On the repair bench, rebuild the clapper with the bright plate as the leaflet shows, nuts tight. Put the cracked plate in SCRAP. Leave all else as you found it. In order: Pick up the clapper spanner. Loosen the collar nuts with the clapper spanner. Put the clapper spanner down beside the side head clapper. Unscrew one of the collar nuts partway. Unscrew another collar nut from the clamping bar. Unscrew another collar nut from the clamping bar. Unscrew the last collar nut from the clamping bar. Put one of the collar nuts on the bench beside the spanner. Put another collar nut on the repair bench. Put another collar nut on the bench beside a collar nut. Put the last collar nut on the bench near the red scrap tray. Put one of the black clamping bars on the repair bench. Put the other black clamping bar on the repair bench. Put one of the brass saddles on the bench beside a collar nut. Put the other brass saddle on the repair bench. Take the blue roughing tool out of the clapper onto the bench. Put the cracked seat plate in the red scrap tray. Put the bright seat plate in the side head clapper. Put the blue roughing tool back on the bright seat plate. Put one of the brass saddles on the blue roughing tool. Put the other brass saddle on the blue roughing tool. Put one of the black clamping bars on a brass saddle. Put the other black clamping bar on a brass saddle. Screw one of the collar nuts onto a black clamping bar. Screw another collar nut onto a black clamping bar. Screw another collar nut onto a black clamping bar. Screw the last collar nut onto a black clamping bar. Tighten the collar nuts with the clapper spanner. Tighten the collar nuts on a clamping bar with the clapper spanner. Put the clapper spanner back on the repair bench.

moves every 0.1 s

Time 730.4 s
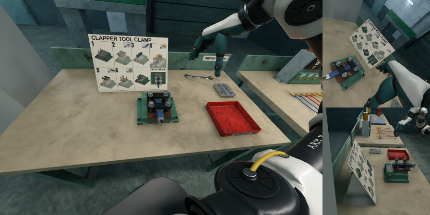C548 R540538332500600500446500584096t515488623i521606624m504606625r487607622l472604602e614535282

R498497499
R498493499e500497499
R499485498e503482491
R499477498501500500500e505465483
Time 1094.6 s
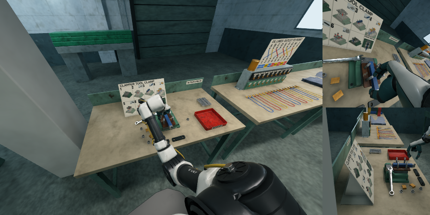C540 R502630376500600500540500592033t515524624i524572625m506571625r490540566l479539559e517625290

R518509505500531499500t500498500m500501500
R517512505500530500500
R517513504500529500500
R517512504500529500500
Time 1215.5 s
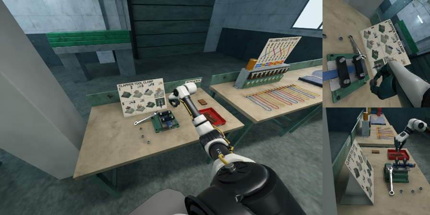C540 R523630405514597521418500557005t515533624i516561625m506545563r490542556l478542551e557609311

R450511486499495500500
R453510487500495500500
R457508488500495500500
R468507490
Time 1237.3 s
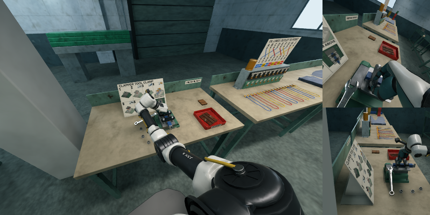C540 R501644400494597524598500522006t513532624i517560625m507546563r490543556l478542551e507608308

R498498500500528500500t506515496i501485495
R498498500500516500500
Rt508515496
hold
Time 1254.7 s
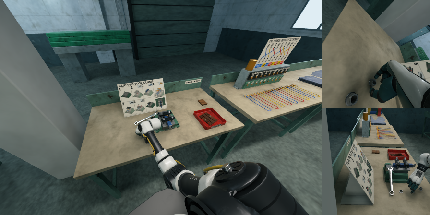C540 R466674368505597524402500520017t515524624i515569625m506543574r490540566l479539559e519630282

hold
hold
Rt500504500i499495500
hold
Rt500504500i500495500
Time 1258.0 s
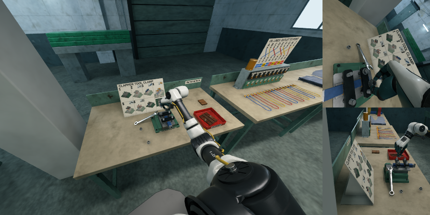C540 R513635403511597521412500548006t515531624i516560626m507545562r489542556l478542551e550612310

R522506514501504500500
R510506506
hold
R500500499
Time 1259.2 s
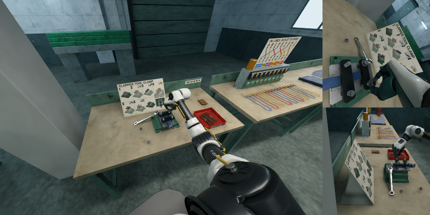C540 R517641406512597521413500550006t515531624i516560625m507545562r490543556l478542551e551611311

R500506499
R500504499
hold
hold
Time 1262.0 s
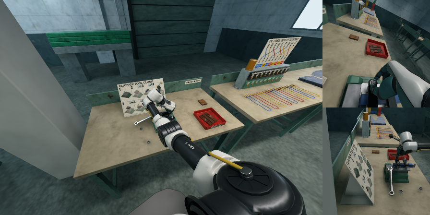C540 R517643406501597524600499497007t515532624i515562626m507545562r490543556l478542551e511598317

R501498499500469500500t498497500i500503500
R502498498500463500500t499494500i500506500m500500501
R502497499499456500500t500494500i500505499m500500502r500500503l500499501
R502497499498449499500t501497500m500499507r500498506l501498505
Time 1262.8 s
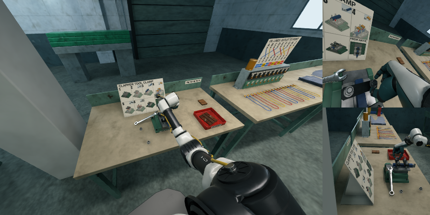C540 R517643406488599504528499596015t515526624i515568625m507544570r490540564l479539558e537618305

R497498500498444488500m499500502r500500502l501499503
R497498499500444488500
R497498498503445488500m500500502r500500501
R498497498505445489500m500500502
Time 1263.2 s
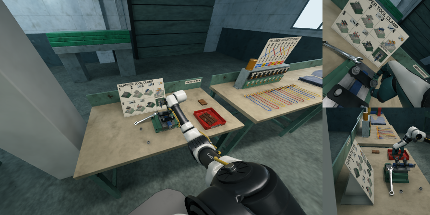C540 R517643406504600502455500589015t515526624i515568625m506544573r490540566l479539560e546615308

R499497498507446490500
R500497497508446492500
R501498497507448495500m500500501
R501499497506449497500
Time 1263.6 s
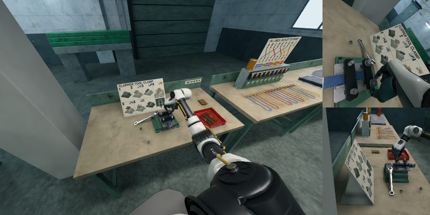C540 R517643406508598518407501537015t515526624i515568625m506544574r490540566l479539560e551609313

R501498497505456499500
R500497498503473500500
R500497498501489501500
hold
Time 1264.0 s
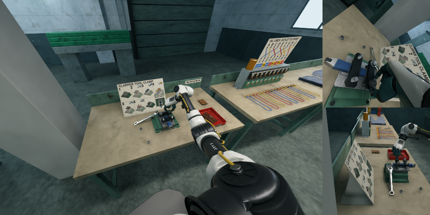C540 R517643405501597523400500505015t515526624i515568625m506544574r490540566l479539560e550603318

R500498498500500500500
hold
R499498498
hold
Rt500501501i499498500
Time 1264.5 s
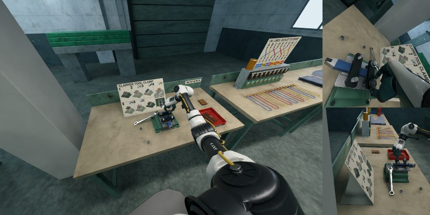C540 R517643405501597523400500505015t515526624i515568625m506544574r490540566l479539560e550603318

Rt501503500i500495500
Rt500504500
Rt500505500i500495500
Ri500495500
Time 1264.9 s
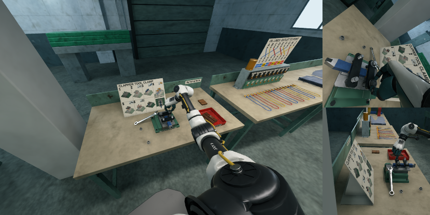C540 R517643406501597523400500505008t515530624i515563626m506544574r490540566l479539560e550603318

Rt500499500i500495500
Rt500501500i500498500
Rt501508498i501493498m500500499r500500499l500500499
Rt501515496i502488496m500500497r500500497l500500497
Rt502517494i503485494l501500497
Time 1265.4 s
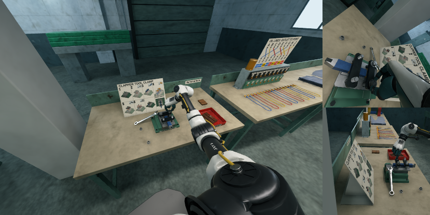C540 R517643406501597523400500505006t515531624i516560626m506544572r490540564l479539558e550603318

R500498498500501500500t502516495m500500497r500500497
R500498499499514500500t501517495i502485494m500500497r500500497l501501497
R499498499496533501500m500500497
R499498500494547502500t502516495m500500497r500500497l500500498
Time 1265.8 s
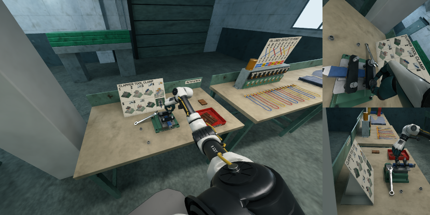C540 R517643405506598518405500532005t514532624i516560625m506544569r490540561l479540555e551606315

R499498500493552504500m500500497r500500497l500500498
R500498501492554506500
R501498501493555509500m500500497r500501497l500501498
R501498500494556511500
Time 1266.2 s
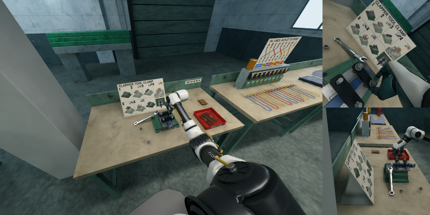C540 R517643406504600503451499587005t514532624i516560625m506544566r490541558l479540552e548613309

R502498499496556512500m500500497l500501499
R502498498498557513500
R501499497501558513500m500501498r499501499l500501499
R501499496503558512500
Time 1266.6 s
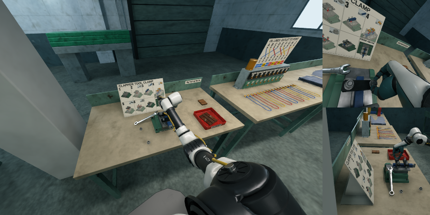C540 R517643406487599504526499597006t514532624i515560625m507545563r490541556l478541551e541618305

R500499496504559509500
R499499496504560507500t504516495r500502499
R497499496504559504500
R497499496503558502500
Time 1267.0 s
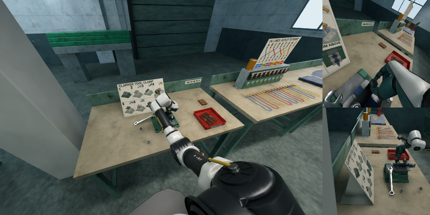C540 R518643406488597521587500549006t514532624i515561625m507545563r490543556l478542551e526616306

R497498497501549500500
R497498498500539499500
R497498498500533500500
R498498498500528500500
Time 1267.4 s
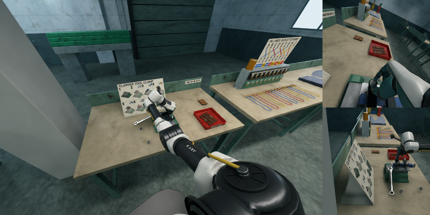C540 R518643406500597525600500503006t514532624i515561625m507545563r490543555l478542551e513603315

R498498498499517500500
R498498498499507500500
R499498498
hold
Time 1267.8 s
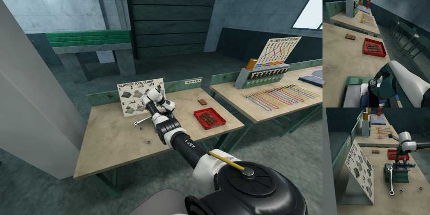C540 R517643405504597524599499488006t514532624i515561625m507545563r490543555l478542551e510596318

Rt503514496i502485495
R499498498500496500500t501506498i501493498
R499498498500491500500t500499500i500501500
R500498499500481500500t500497500i500502500
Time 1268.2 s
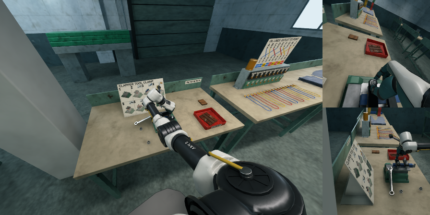C540 R517643405501597524600500496008t515532624i515563626m507545563r490543555l478542551e511598317

R501498499500471500500t500495500i500504500
R502499498500464500500t500495500i500504499m500500502r500499502l500499501
R503499499499457500500i500504499m500499507r500498506l501498506
R503498500498450499500i500502500m500499505r500498504l500499504
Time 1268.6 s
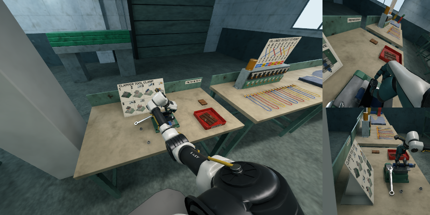C540 R518644406490597521589500545014t515527624i515568625m507544567r490542559l479540554e521612309

R502497501497444497500m500499504r500497504l500499503
R500497501496442495500m500500502r500498504l500500502
R499498501496442493500m500500502
R498498501496443491500m500500502
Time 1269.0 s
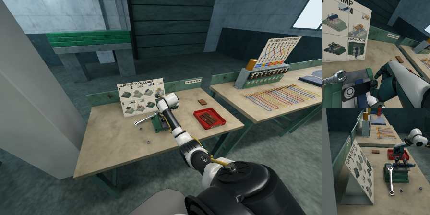C540 R517644406487599505532499595015t514526624i515569625m507544570r490539564l478540557e536618305

R498498500498444489500m500500502r500500502l500500502
R498497500500444488500m500500502
R498498499502445487500m500500502r500501501
R498498498504445488500m500500502r500501501l501500501
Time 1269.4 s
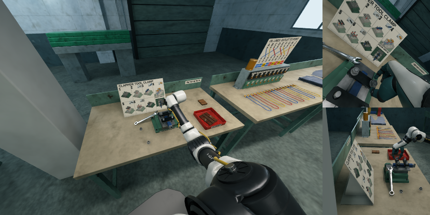C540 R517643406503600502458500591015t514526624i515568625m507544572r490540565l478540559e546615308

R498498497506445490500m499500502
R499498497507447492500
R500498497508448494500m500500501l500499501
R501499497507449497500
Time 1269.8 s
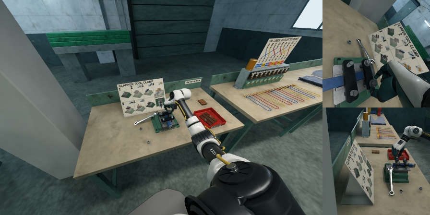C540 R517643406508598517408501540015t514526624i515568625m506543574r490540566l479539560e550609312

R502498497506453499500
R501497497503469500500
R500497498501486500500
R499498498
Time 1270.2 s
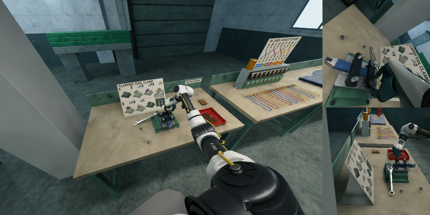C540 R517643406501597523400500505015t514526624i515568625m507543574r490540566l479539560e550603318

hold
hold
hold
Rt501504500i500495500
hold
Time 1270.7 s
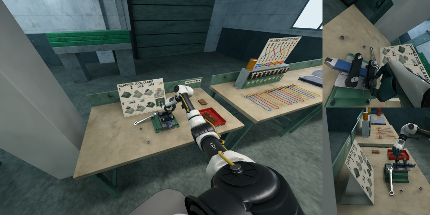C540 R517643406501597523400500505012t515528624i515566625m507543574r490540566l479539560e550603318

Ri500495500
Rt500503500i500495500
Rt500498500i500495500
Ri501495500
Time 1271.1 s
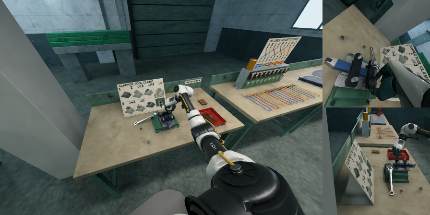C540 R517643406501597523400500505009t515529624i515561626m507543574r490540566l479539560e550603318

Rt500503500i500497499
Rt501510498i502491497m500500498r500500498l500501498
Rt501515496i502486495m500500497r500500497l501500497
Rt501515495i502485494m500500497r500500497l501501497
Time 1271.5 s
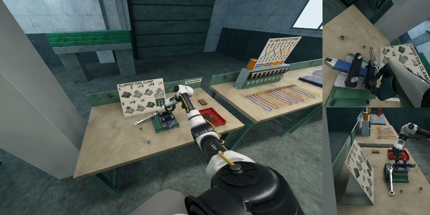C540 R517643406501597523400500505006t515531624i516560625m507544572r490540564l479539558e550603318

R500498498500503500500t501515495i502484494m500500497r500500497l501501497
R500498499498519501500t501515496m500500497r500500497
R499498499496538501500m500500497r500500497l500500498
R499498500494549503500i503485495m500500497r500500497l500500498
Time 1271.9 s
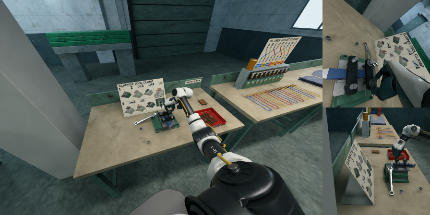C540 R517643406507598517407500537006t514531624i516559625m507544568r490540560l479540555e551607315

R500498500493552505500
R501498501492554507500t504515496m500500497r500501497l500501498
R501498500492556509500
R501499499494556511500t504514496m500500497l500501498
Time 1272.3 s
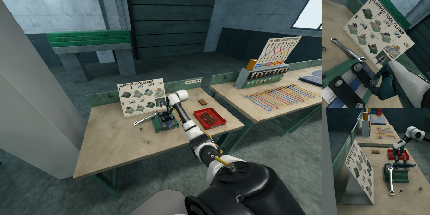C540 R517643406503600502456500590005t514532624i517560626m507544565r490541557l478541552e548613309

R502499498496557513500m500501498r499501499
R501499497499557513500
R501499497501558512500
R500499496503559511500t504514496m500500499r500501499
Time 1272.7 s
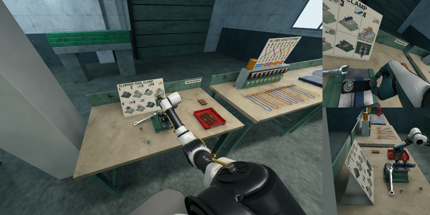C540 R518643406487599505531499595006t514532624i517560626m507545563r490542557l478542551e540618305

R499499496504560509500
R498499496505560506500
R497499496504559503500
R496499497502555501500
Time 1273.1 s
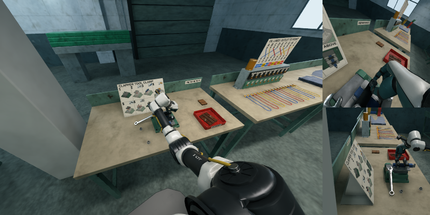C540 R518644406489597522590500544006t514532624i517560626m507545562r490542556l478542551e524615307

R496498498501545500500
R496498498500536500500t505514495r500501500
R497499499500531500500
R497498499499525500500
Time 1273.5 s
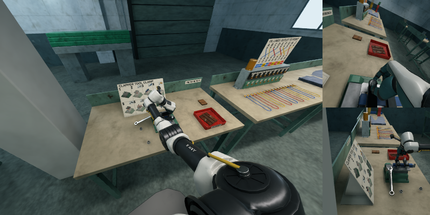C540 R518644406501597525600500496006t514532624i517560626m507545562r490543556l478542551e513602315

R498498499499515500500
Rt506514496i501485494
hold
hold
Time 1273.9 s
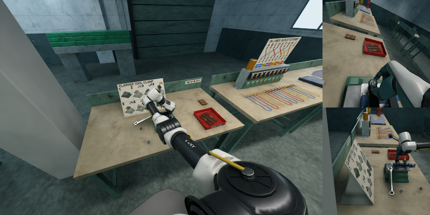C540 R518644406503597524599500487006t515532624i516560625m507545562r490543556l478542551e510595319

R499498498500495500500t503508498i501491498
R499498499500488500500t500501500i501499500
R499498499500477500500t499498500i500502500
R500498499500468500500t499496500i500503500
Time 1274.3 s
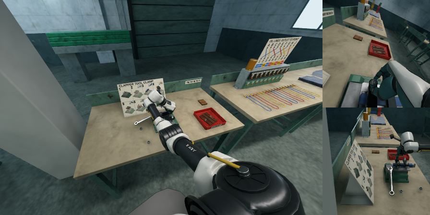C540 R517644406498597525600500508009t514530624i515563626m507545562r490543556l478542551e513602315

R501498498499462500500t499494500i500506499m500500502r500499502l500499501
R502498499498454500500t500497500i500505499m500499505r500497503
R502498500498448499500m500499508r500497504l501498505
R502498501497443497500t501500500i500501500m500499507r500499506l501499504
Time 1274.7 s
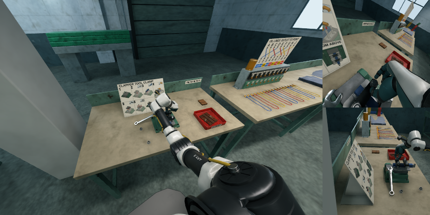C540 R518644406486598517576500566015t514526624i515569625m507543569r490540560l479540554e526616306

R500498501496443495500m499500506
R499497501496442492500i500499500m499500503r500500502l500500502
R498498501496442490500m500500502r500500502
R498497501498443488500m500500502r500500502l500500502
